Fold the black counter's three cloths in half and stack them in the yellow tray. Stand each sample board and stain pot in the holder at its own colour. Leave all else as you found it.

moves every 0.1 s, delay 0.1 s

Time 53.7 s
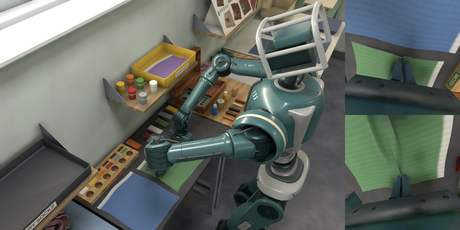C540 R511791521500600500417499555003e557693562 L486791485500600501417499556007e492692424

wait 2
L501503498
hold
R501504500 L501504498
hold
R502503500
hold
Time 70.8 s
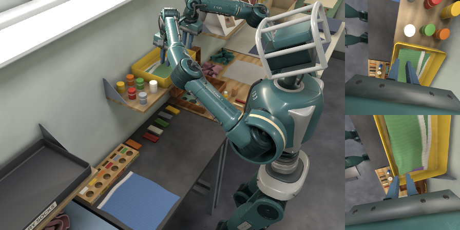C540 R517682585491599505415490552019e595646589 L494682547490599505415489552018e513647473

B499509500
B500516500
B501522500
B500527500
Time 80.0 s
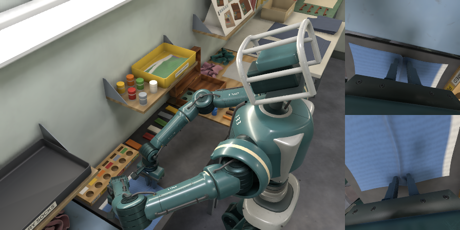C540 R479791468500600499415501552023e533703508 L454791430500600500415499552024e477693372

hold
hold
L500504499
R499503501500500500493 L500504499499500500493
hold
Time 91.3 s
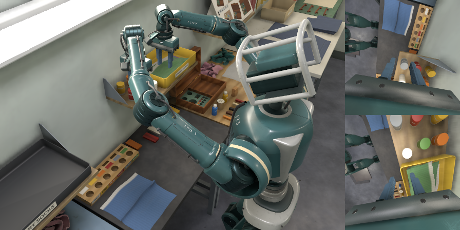C540 R493678537500600500415500552040e564646549 L469678497501600500415501552039e487646427

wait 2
R501500500
hold
R501499500
hold
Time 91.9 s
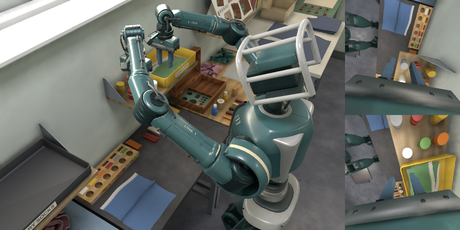C540 R494678537500600500415500552040e564646550 L469678497501600500415500552039e487646427

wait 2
B500499500
B501495500
B502490500
B503484500
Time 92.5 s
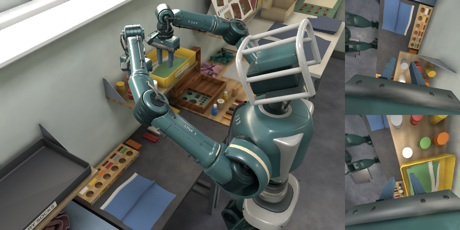C540 R494678537500600500415500552040e565646550 L470678497501600500415500552039e487646428

B504479500
B505475500
B506472500
B507468501
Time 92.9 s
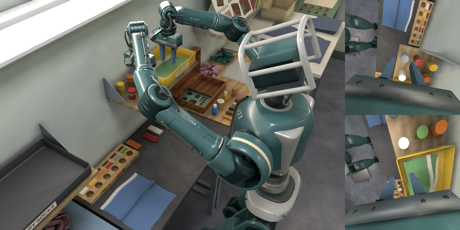C540 R497678546500600500415500552040e568646558 L473678506501600500415500552039e490646436

B507466501
B507464500
B507464500
B507464500
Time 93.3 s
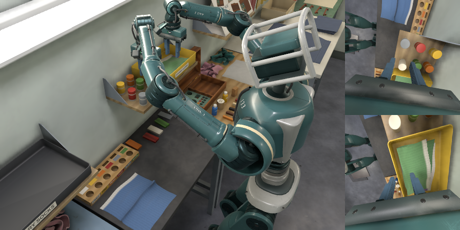C540 R502678560500600500414500552040e572646573 L478678520501600500414500552039e495646450

B507465500
B507467500
B506469500
B505472500
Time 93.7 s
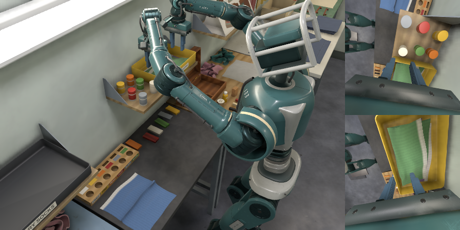C540 R507678575500600500414500552040e578646587 L483678535501600500414500552039e500646465

B505476501
B504481501
L499500499 B503486500
B502491500
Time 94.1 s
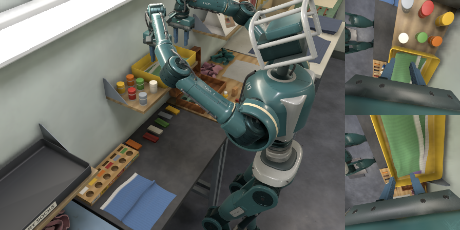C540 R511678585500600500414500552040e581646598 L487678545501600500414500552039e504646475

R500500499
hold
hold
hold
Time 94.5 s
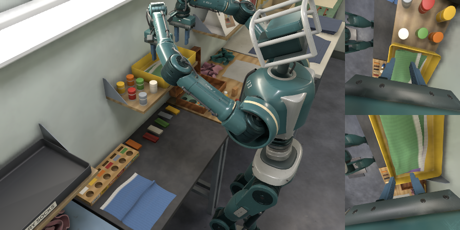C540 R512678587500600500414500552040e582646600 L487678547501600500414500552039e505646477

hold
R494503506 L494503507
R488506511 L488506513
R483512515 L484513517
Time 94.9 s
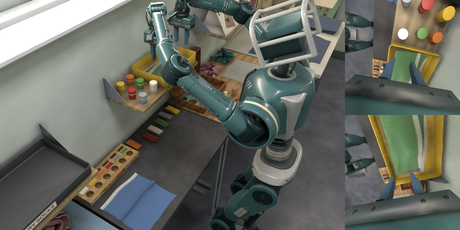C540 R511678588500600500414500552040e581647599 L486678548501600500414500552039e505646478

R482518517 L483518518
R484523514 L486523514
R487525509 L489525509500500501500
R491522504 L493522504
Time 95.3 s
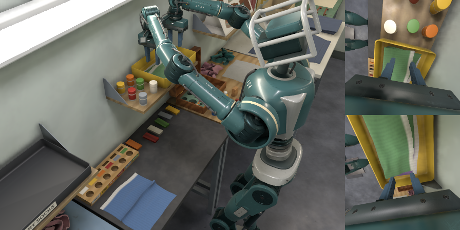C540 R503686594501600499414501552040e576651597 L480686555501600500414501552039e507652488

R496517502 L497517502
R499509502 L499509500
R500503501
hold
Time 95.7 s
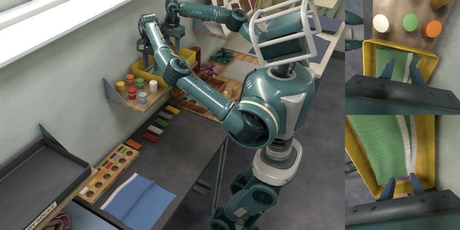C540 R501693595500600500414500552040e574655598 L478693556500600500414500552039e505656488

hold
hold
L500504500
L500509500
L500515499e495504496
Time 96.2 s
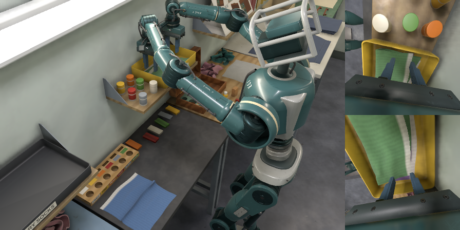C540 R501693595500600500414500552040e574655598 L478694556500600500414500552039e505656488

L500517499500501500500e495503496
L500514500
L500510500
hold
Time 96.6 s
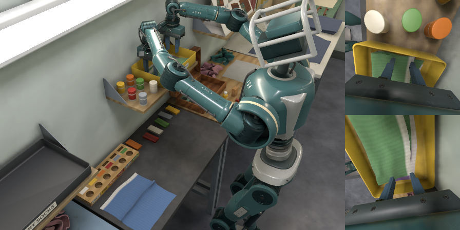C540 R501693595500600500414500552040e574655598 L478701556500600500415500552039e503658486

hold
L500500500
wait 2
L500501500
L501502500
hold
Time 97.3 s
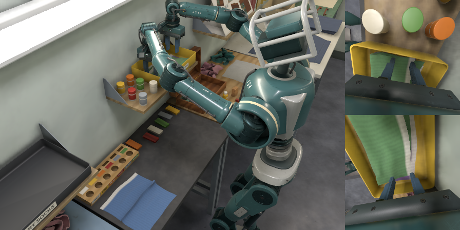C540 R501693595500600500414500552040e574655598 L478702555500600500415500552039e503658485

L500502500
hold
L500502500
L500502500
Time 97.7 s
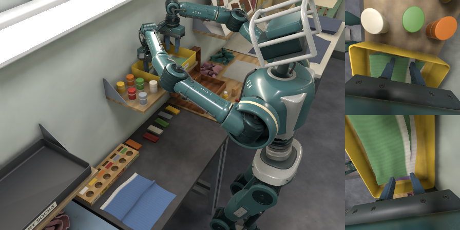C540 R501693595500600500414500552040e574655598 L478703555500600500415500552039e502659485

L500502500500500500493
hold
hold
L500501500
L500501500500500500491
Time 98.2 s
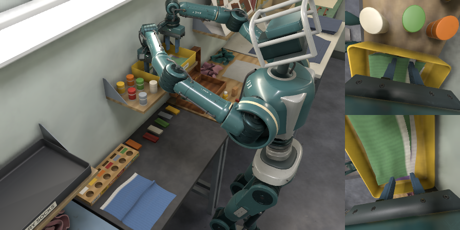C540 R501693595500600500414500552040e574655598 L478703555500600500415500552032e502659485

L500501500
hold
L500501500
L500502500
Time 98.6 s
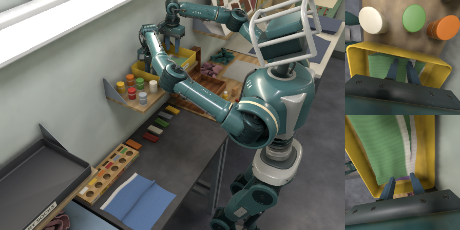C540 R501693595500600500414500552040e574655598 L478704555500600500415500552023e502659485

L500502500
L500502500
L500502500
L500502500
hold
hold
hold
hold
L500502500
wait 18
L500503500
hold
L500502500
hold
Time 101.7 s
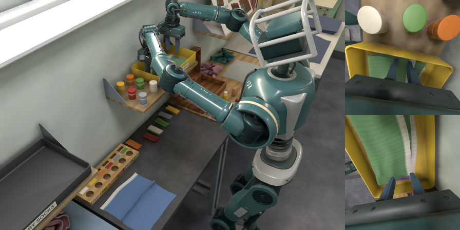C540 R501693595500600500414500552040e574655598 L478704555500600500415500552023e502660485

L500502500499500500490
hold
hold
hold
L500502500500500500493
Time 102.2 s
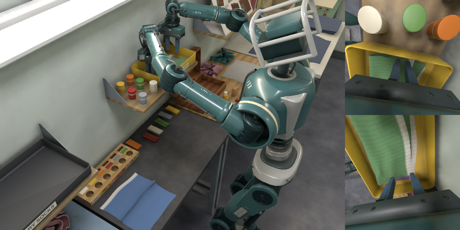C540 R501693595500600500414500552040e574655598 L478704555500600500415500552014e502660485

hold
hold
L500502500500500500504
L500502500500500500495
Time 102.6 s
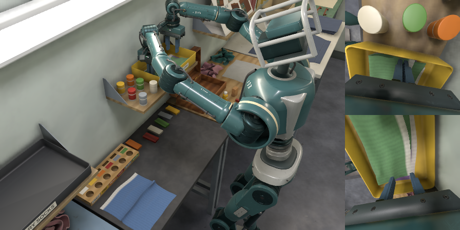C540 R501693595500600500414500552040e574655598 L478704555500600500415500552004e502660485

hold
hold
hold
hold
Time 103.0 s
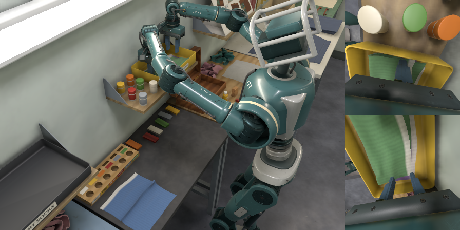C540 R501693595500600500414500552040e574655598 L478704555500600500415500552000e502660485

hold
L500496500
L500493499500500500511
L500494499500499500500
L500496499500499500522
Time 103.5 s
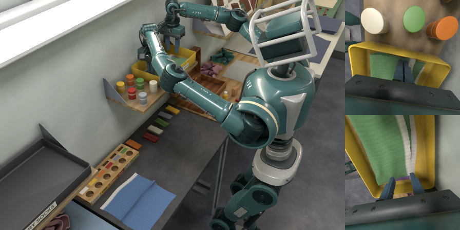C540 R501693595500600500414500552040e574655598 L478703555500600500415500552006e502659485

L501498499
L501499499500500500517
L501500499
L501500500500500500516
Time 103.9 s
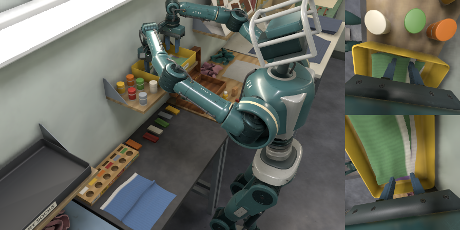C540 R501693595500600500414500552040e574655598 L478702555500600500414500552036e502658484

L501500500
hold
hold
hold
L500502500
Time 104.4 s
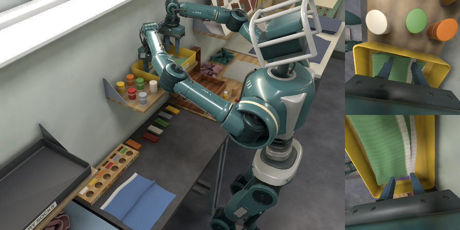C540 R501693595500600500414500552040e574655598 L479702555500600500414500552049e502658484

L500504500
L500504500
hold
hold
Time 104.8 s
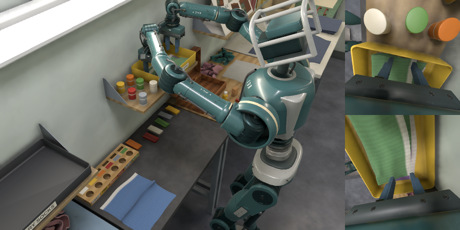C540 R501693595500600500414500552040e574655598 L479703555500600500414500552049e502659484

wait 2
L500502500
L500503500
L500504500
L500504500
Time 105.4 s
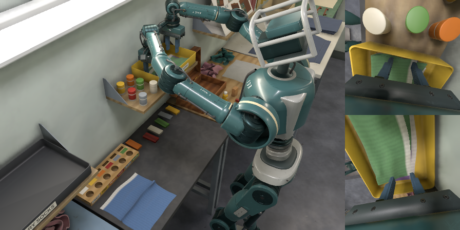C540 R501693595500600500414500552040e574655598 L479704555500600500414500552049e501659484

L500504500
L500504500
L500504500
L500504500500500499492
hold
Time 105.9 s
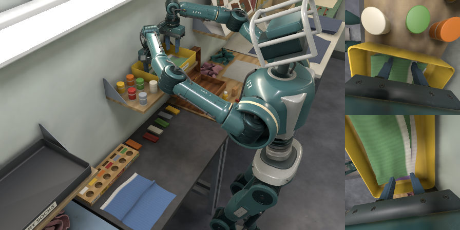C540 R501693595500600500414500552040e574655598 L479704555500600500414500551048e501660484

L500505500499500500500
hold
L500504500499501500490
hold
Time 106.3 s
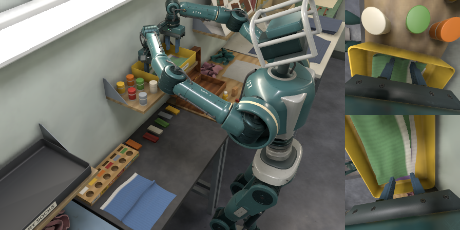C540 R501693595500600500414500552040e574655598 L479704555500600500414500551037e501660484

L500504500500500500500
hold
L500504500500500500490
hold
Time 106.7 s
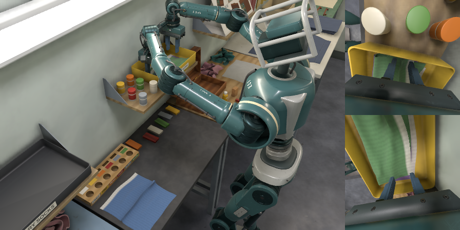C540 R501693595500600500414500552040e574655598 L479704555500600500414500552028e501660483

hold
hold
L500505500499500500491
hold
L500504500
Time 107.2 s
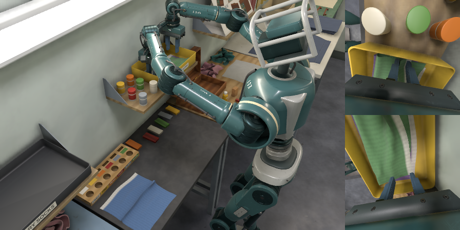C540 R501693595500600500414500552040e574655598 L479704555500600500414500552015e501660483

hold
L500504500500500499493
hold
hold
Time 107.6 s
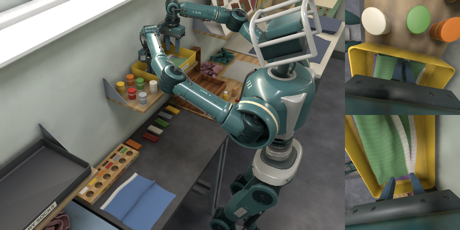C540 R501693595500600500414500552040e574655598 L479704555500600501414500552006e501660483

hold
L500505500499500500495
hold
L500504500
hold
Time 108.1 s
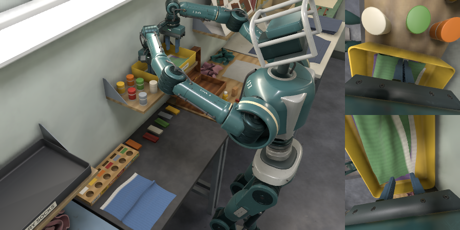C540 R501693595500600500414500552040e574655598 L479704555500600500414500551003e501660483

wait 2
L498504501500501500510
L497504502500501500512
L497504502
L498504502499500500505
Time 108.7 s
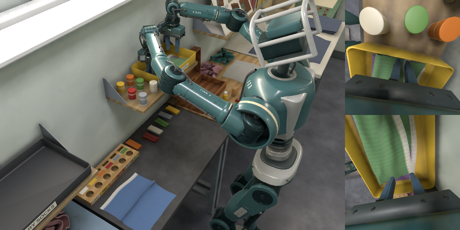C540 R501693595500600500414500552040e574655598 L478704555500600501415499552014e501660484

L497504502
L497504502499500500506
L497504502
L497505502500500500505
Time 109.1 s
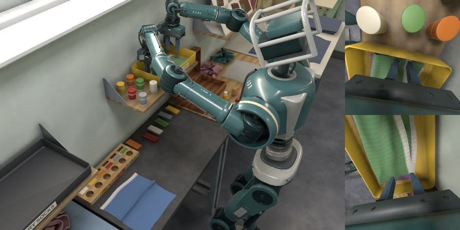C540 R501693595500600500414500552040e574655598 L477704556500600500414500552024e502660486

L497505502
L497504502500500499506
L496504503
L497505503500500500505
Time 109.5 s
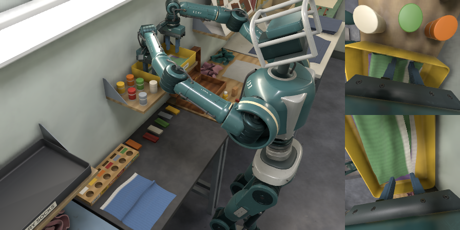C540 R501693595500600500414500552040e574655598 L476704556500600500414500552034e502661487

L497505502
L497504502
hold
hold
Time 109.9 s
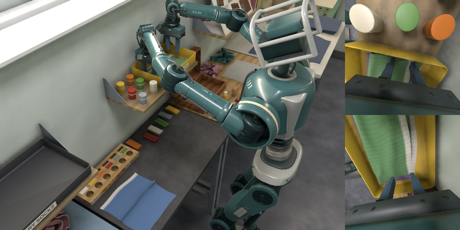C540 R501693595500600500414500552040e574655598 L475704557500600500414500552039e503661488

hold
R499500501 L498497502
R499498501 L499489502
R500495500 L500478501499500501500
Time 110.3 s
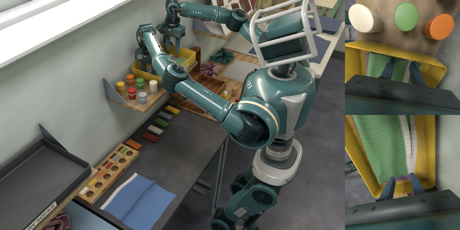C540 R501693595500600500414500552040e574655598 L475704557500600500414500552039e503661489

R501491499 L502470499
R503488498 L506469497
R505486497 L508470495
R507484495 L511474493
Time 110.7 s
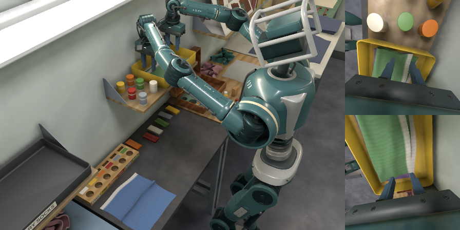C540 R501690595500600500414500552040e574653597 L476693557500600499414500552039e507657491

R511484493 L514478491e500484486
R517486489500501500500 L519482488
R521487486 L522486486
R520490488 L520491488
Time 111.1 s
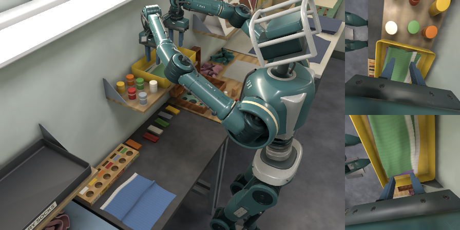C540 R506683592500600500415500552040e578650599 L482683553499600499414500552039e507650485

R515493491500500500500 L515495491
R508497495 L508498495
hold
L500500500
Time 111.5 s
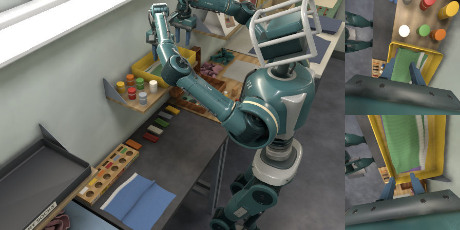C540 R513680588500600500415500552040e583648602 L489680549499600499414500552039e505648479

L500500500500501500500
hold
hold
B500503500
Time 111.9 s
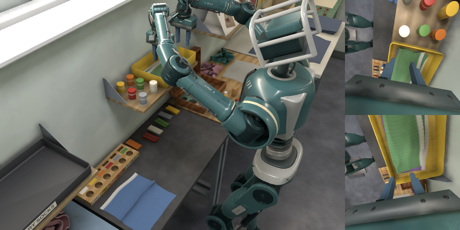C540 R513680588500600500415500552040e583648602 L489680549500600499415500552039e505648479

B500508500
B499513500
B499518500
B499523500
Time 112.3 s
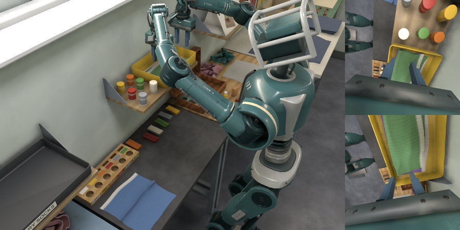C540 R512680585500600500415500552040e582648599 L487680546500600499415500552039e503648476

B499527500
B498530500
B498533500
B498535500
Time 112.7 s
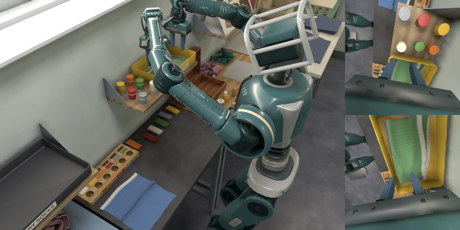C540 R506680575500600500415500552040e577648589 L482680536500600499415500552039e498648466

B498536500
B498536500
B499536500
B499534501
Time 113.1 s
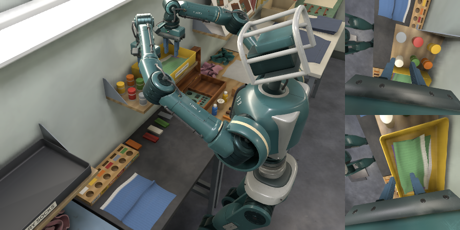C540 R499680561500600500415500552040e569648575 L475680522500600499415500552039e491648452

B498532501
B498529500
B499526500
B499521500
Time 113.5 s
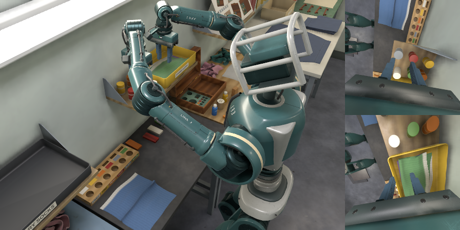C540 R492680548500600500415500552040e562648563 L468680509500600499415500552039e484648440

B499517500
B500512500
B500507500
hold
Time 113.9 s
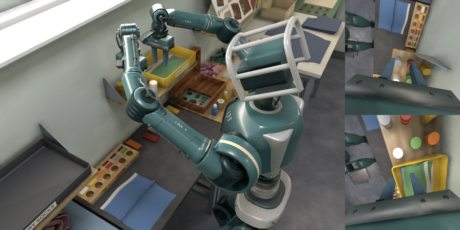C540 R488680542500600500415500552040e559648556 L464680502500600499415500552039e480648433

hold
hold
hold
hold
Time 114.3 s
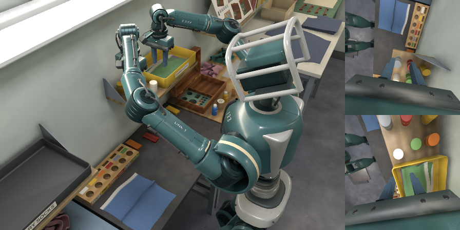C540 R488680541500600500415500552040e558648556 L464680502500600499415500552039e480648432

R507500490 L507500490
R516500480500500501503 L516500479501500501503
R523499469 L523499468
R526500462501500501500 L527500462e491495458
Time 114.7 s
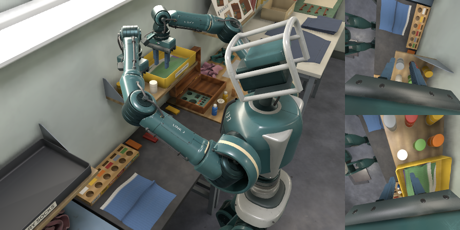C540 R491680537499600500415499552043e561647557 L467680498499600500415499552042e478647426

R525501461 L525501461501500500500
R522501462500500501500 L522501462501499500503
R516502464500499501500 L517501464500499500500
R511503467500499500503 L512502466500500500500
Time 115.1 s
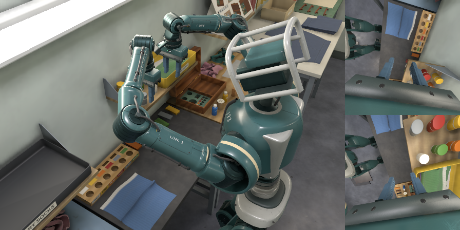C540 R502680521498600501415497552043e565645558 L478680482497600502414497552045e474646408

R506507468e493493490 L507507467
R503513468 L503513467
R501521467 L501521467499500499500e498512468
R499528467499500499500 L500528468499500499503e499515467
